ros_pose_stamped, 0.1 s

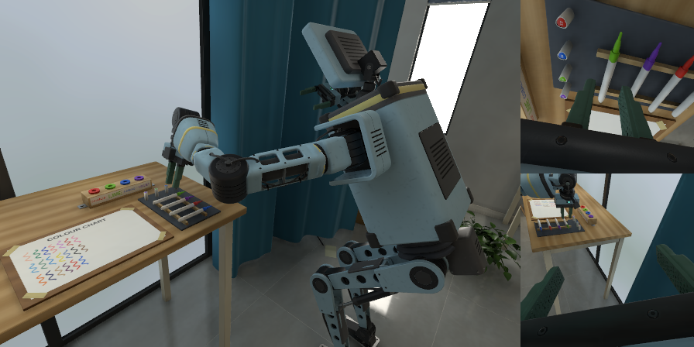R 435 -93 300, 46 86 -24, 86 -36 36, 110. L 526 533 65, -1 31 -95, -100 -3 0, 29. Base. Camera -231 972 472, 60 -70 -40, -74 -67 6
right_pose: {position: {x: 0.4347, y: -0.0926, z: 0.2999}, orientation: {x: -0.586, y: -0.527, z: -0.578, w: 0.210}}
right_gripper: {position: 0.1100}
left_pose: {position: {x: 0.5264, y: 0.5335, z: 0.0652}, orientation: {x: -0.708, y: 0.689, z: 0.110, w: 0.110}}
left_gripper: {position: 0.0286}
base: {forward: 0.0000, left: 0.0000, turn_left: 0.000}

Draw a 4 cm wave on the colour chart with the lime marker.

right_pose: {position: {x: 0.4345, y: -0.0925, z: 0.2999}, orientation: {x: -0.586, y: -0.527, z: -0.578, w: 0.210}}
left_pose: {position: {x: 0.5241, y: 0.5363, z: 0.0502}, orientation: {x: -0.708, y: 0.688, z: 0.110, w: 0.110}}
